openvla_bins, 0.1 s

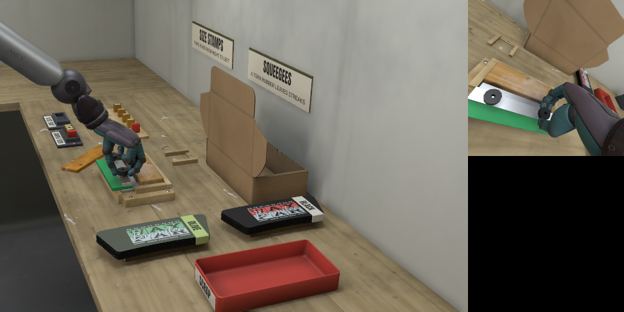R -261 32 1415, -5 93 37, 98 -2 19, 19, tips 14 28 124, 24 62 125, 7 63 124, -10 43 56, -22 42 51. Base. Camera 631, 4 -93 -37

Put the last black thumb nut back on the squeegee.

128 128 128 129 149 136 12 128 128 128 128 128 128 128 128 128 128 128 128 128 128 128 128 128 128
